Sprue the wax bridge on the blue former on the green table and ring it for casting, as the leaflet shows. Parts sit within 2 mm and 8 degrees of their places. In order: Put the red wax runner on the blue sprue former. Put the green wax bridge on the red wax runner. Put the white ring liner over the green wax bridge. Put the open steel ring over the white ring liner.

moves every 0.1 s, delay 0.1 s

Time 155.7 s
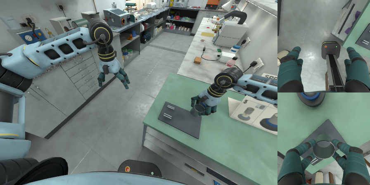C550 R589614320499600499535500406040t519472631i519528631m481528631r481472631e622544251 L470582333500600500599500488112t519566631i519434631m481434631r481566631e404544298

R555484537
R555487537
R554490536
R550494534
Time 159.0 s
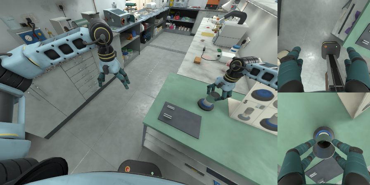C550 R620615341505600502536500407040t519472631i519528631m481528631r481472631e615546264 L470582333500600500599500488112t519566631i519434631m481434631r481566631e404544297

R500504499
hold
hold
hold
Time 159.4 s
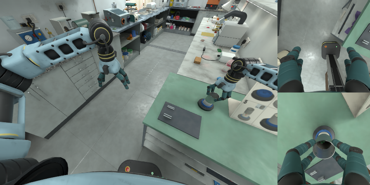C550 R620617341499600500537500407040t519472631i519528631m481528631r481472631e614547265 L470582333500600500599500488112t519566631i519434631m481434631r481566631e404544297

R500504499
R500509499500501500500
R500514499
R499515499
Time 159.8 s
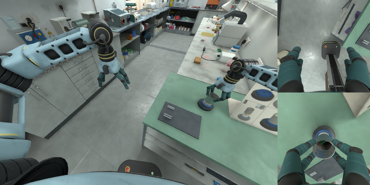C550 R621620341499600500536500407040t519472631i519528631m481528631r481472631e614548266 L470582333500600500599500488112t519566631i519434631m481434631r481566631e404544297

R499513498
R499510498
R499507499
R499506499
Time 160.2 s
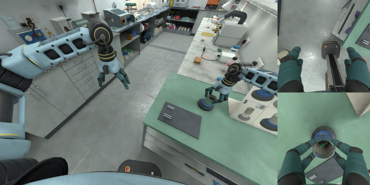C550 R621624341499600500536500407040t519472631i519528631m481528631r481472631e614550266 L470582333500600500599500488112t519566631i519434631m481434631r481566631e404544297

R499505499
R499504499
hold
hold
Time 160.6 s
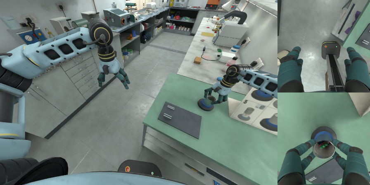C550 R621626341499600500536500407040t519472631i519528631m481528631r481472631e614551267 L470582333500600500599500488112t519566631i519434631m481434631r481566631e404544297

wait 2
R499500498
R499502498
hold
R499502499t500503500i501494499m501494499r501506499
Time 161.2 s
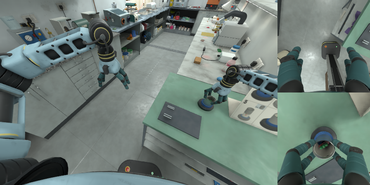C550 R621626341499600500536500407040t519472631i519528631m481528631r481472631e614551267 L470582333500600500599500488112t519566631i519434631m481434631r481566631e404544297

Rt500501500i500498500m500498500r500502500
R499500499t500499500i500501500m500501500r500499500
Rt500497500i500503500m500503500r500497500
Rt500496500i500504500m500504500r500496500
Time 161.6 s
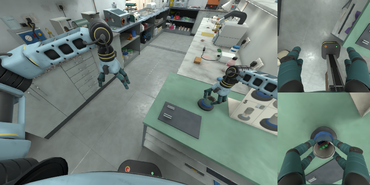C550 R621626341499600500536500407042t519471631i519530631m481530631r481471631e614551267 L470582333500600500599500488112t519566631i519434631m481434631r481566631e404544298

hold
hold
Rr500498500
Rt500497500i500503500m500503500r500497500
R499494499
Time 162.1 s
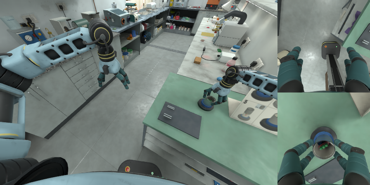C550 R621627341499600500536500407050t519467631i519533631m481533631r481467631e614551267 L470582333500600500599500488112t519566631i519434631m481434631r481566631e404544297

R499488499
R499477498
R498466497t500494500i500506500m500506500r500494500
R495455495t500492500i500508500m500508500r500492500
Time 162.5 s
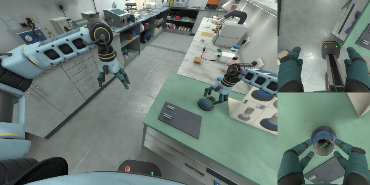C550 R620621341499600500536500407056t519464631i519536631m481536631r481465631e615549265 L470582333500600500599500488112t519566631i519434631m481434631r481566631e404544297

R492447492
R489446489
R487450487e504480488
R488463487
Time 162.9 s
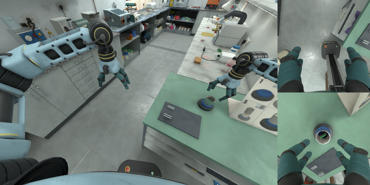C550 R618605338500600501536501407069t519457631i519542631m481542631r481458631e617543261 L470582333500600500599500488112t519566631i519434631m481434631r481566631e404544297

R489476488
hold
hold
hold
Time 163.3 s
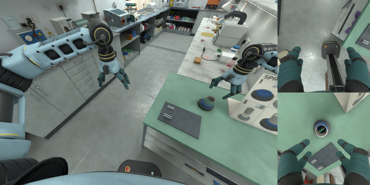C550 R615599336500600500536501407069t519457631i519543631m481543631r481458631e618541259 L470582333500600500599500488112t519566631i519434631m481434631r481566631e404544298

hold
hold
hold
hold
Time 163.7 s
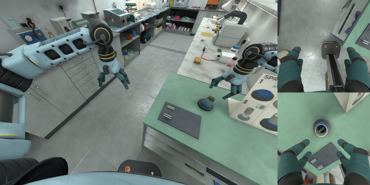C550 R615599336499600500536500407069t519457631i519543631m481543631r481458631e618541258 L470582333500600500599500488112t519566631i519434631m481434631r481566631e404544297

hold
hold
hold
hold
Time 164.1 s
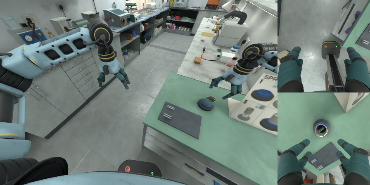C550 R615599336499600500536500407069t519457631i519543631m481543631r481458631e618541258 L470582333500600500599500488112t519566631i519434631m481434631r481566631e404544297

done
